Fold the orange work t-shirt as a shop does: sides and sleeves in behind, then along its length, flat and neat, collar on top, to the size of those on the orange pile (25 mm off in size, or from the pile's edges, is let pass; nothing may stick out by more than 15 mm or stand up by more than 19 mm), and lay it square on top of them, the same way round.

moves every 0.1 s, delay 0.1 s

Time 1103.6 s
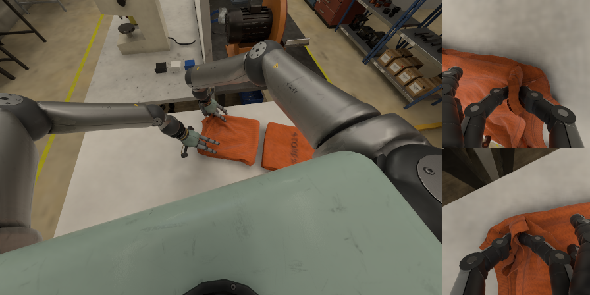C564 R490671386515596522597490476001t500492645i523578645m500510647r477580645e530559336 L476671334543590503412541525001t500511645i523422645m500492648r477414642e399559295

R497506497 L498504498501499504500
R497505498 L498504498501500504500
R499504498 L499504497501500504500
R500502498
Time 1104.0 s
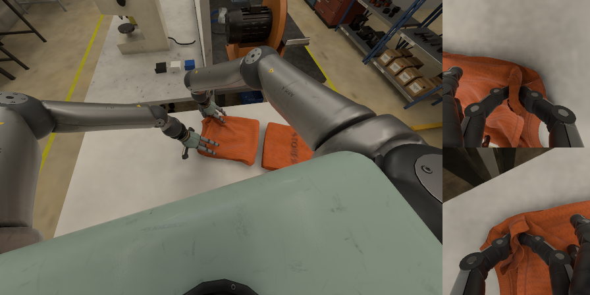C564 R488674386515596522597490476001t500492645i523578645m500510647r477580645e527562334 L475673334537593505410535525001t500511645i523422645m500492648r477414642e401559296

L500500499
hold
hold
L500499499
hold
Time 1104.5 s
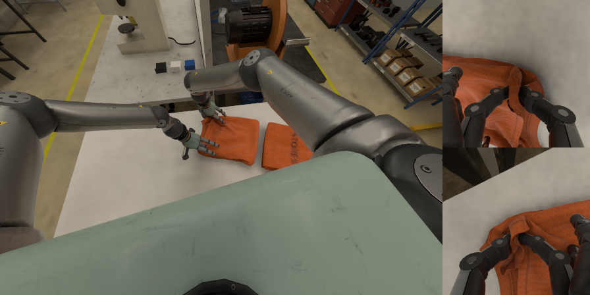C564 R488674386515596522597490476001t500492645i523578645m500510647r477580645e527562334 L475674334536593506409534525001t500511645i523422645m500492648r477414642e401559296

Rt500511494i500502499m500481491r500502499 L500498499t500488495i500498499m500519490r500496497
Rt500499498i500511494m500495496r500511494 L500497499t500500498i500488494m500505496r500492494
Rt500486499i500520488m500510499r500514492 L501497499t500512500i500480488m500488499r500485489
Rt500482500m500516500r500518487 L501498499t500517500i500484490m500483499r500486490
Rt500481500i500512492m500518501r500513490 Lt500517500i500488491m500481500r500490492
